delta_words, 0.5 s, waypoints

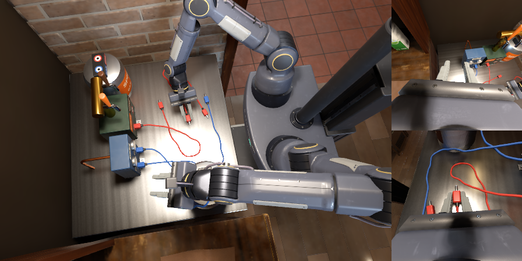R -40 1078 403, 21 69 -70, -96 0 -29, 19. L -111 734 77, -77 64 6, 8 0 100, 34. Base. Camera 1142, -1 95 30, 100 1 0

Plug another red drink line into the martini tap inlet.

R right 19 up 91 near 9 tipaway 11 cw 30 tipleft 2 close 18 L right 0 B500500500
